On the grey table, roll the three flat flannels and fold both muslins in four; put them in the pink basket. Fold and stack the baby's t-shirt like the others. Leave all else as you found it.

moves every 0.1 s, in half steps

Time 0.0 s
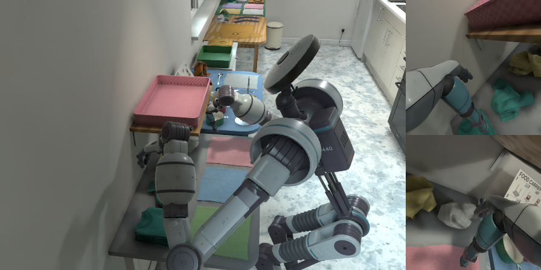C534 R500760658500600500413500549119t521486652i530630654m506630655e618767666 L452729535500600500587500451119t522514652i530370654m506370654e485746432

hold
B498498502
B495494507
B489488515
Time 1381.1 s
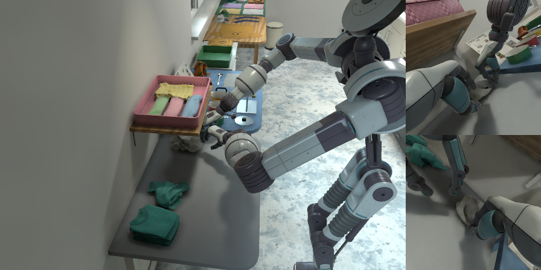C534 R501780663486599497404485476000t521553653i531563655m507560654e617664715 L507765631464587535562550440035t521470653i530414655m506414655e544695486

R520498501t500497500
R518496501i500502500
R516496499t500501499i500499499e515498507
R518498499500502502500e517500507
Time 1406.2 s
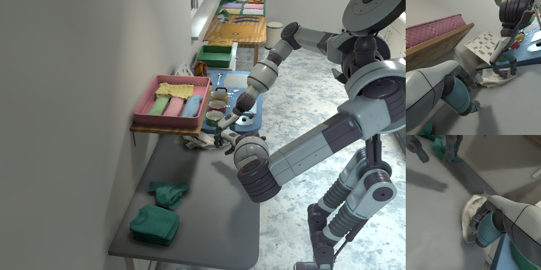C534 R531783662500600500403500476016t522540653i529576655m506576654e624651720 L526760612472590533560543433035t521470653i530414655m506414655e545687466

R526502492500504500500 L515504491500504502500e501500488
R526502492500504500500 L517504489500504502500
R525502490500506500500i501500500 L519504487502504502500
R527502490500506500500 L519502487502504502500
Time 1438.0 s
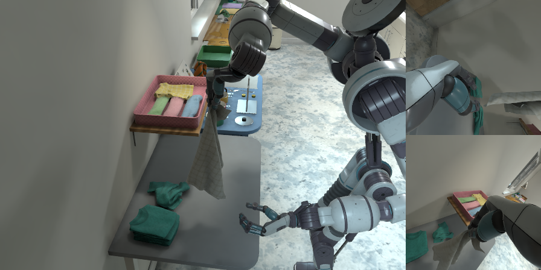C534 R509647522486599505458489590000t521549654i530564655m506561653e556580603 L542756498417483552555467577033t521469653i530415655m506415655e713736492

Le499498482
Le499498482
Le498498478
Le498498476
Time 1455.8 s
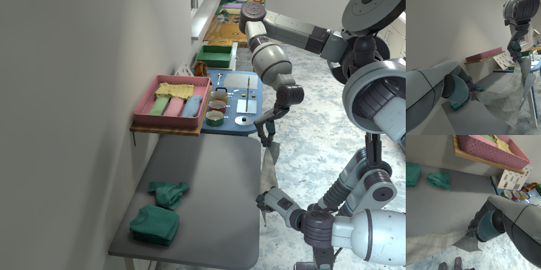C534 R570719564514597479430524567000t520550654i530564655m506561654e555609654 L557719469485580558566551446000t516444653i532438655m502434657e689675397

R518534497498494496500e494526494 L518536495
R514540495500494498500e487536491 L514540493
R508540497500494502500e490552497 L510540499
R506544500500494502500e493578511 L506544500
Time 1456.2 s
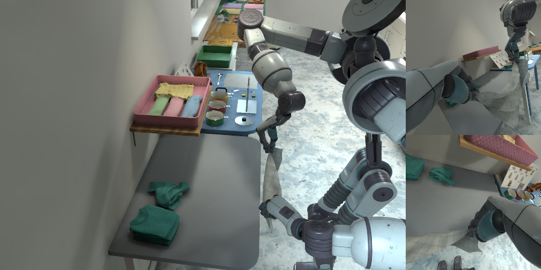C534 R573727563516597480427525564000t520550654i530564655m506561654e553616653 L560727468488580559566550445000t516444653i532438655m502435657e689677398

R502546502500494502500e497592520 L502546502
R500548502500494500500e501588520 L498544500
R496546502500494500500e505566514 L494546500
R492544501500494502500e507562516 L492544499
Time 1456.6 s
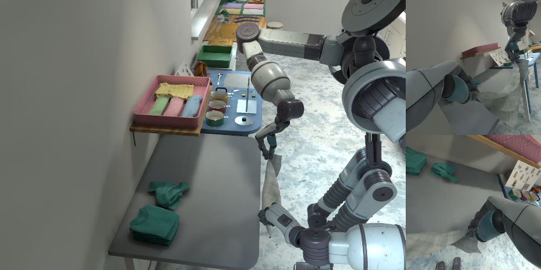C534 R572736563516597481424525560000t520550654i530564655m506561654e553633657 L560736468488580559566550445000t516444653i532438655m503435657e688681400

R486540501501492508500e509564515 L486540501498498500500
R482540503501490510500e509558513 L480540501496494500500
R474536506501490512500e511550515 L474534506496492502500
R470534506501490514500e515550519 L470534506496492504500
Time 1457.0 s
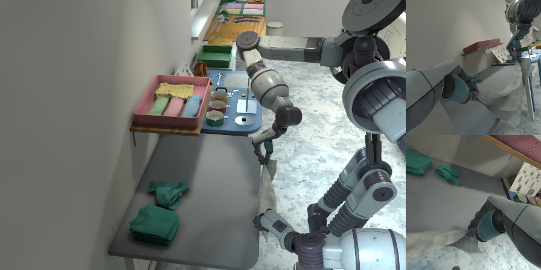C534 R568744564511598483419519555000t520550654i530564655m506561654e555644659 L555744469485581557568550446000t516443653i532438655m503435657e685685400

R470536506501490514500e513546517 L468534504496492504500
R468532504499488514500e515542519 L466532504496492504500
R466532504499488514500e520546523 L466532504496492502500
R464532506501490514500e517536519 L464530506496492502500
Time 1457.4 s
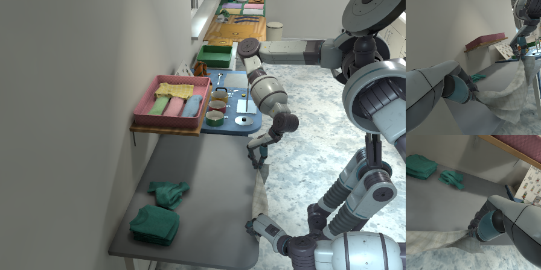C534 R561751564503599484413511548000t520550654i530564655m506561654e558653663 L548751470481582554570550448000t516443653i532438655m503435657e680689400

R462528507499488514500e513518513 L462526507496492502500
R462528507497486516500e517524521 L462528505494490502500
R462526507497486516500e524536532 L462526505494490504500
R463524509497486516500e524528528 L460520507496490504500
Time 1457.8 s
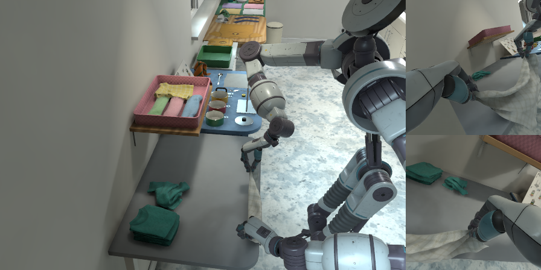C534 R552757566495598483408502540000t520550654i530563655m506562654e561659668 L540757471476583550572550451000t516443653i532438655m503435657e674692400

R460522507497484516500e518514523 L460520507496488504500
R460522507497484516500e524520526 L458522507496488502500
R460522507497486516500e530534532 L460522507496490502500
R461520509497486516500 L458518507496490504500
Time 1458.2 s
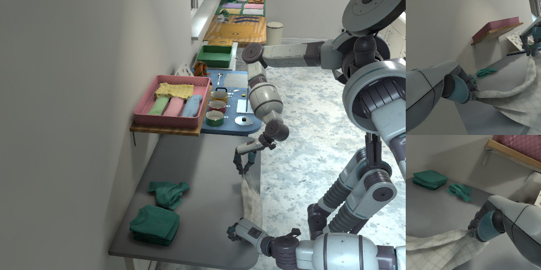C534 R544761567486597481405493530000t519550654i530563655m506562654e566663673 L531761472472584547574550455000t517443653i532438655m503435657e667694400

R461520509495484516500 L460520507494490502500
R460518507495482516500e528516530 L460516507494490502500e459494491
R461520509495482516500e539528537 L460516507494490504500e459492491
R461518509495482514500e534524534 L463518509494488504500e461494493
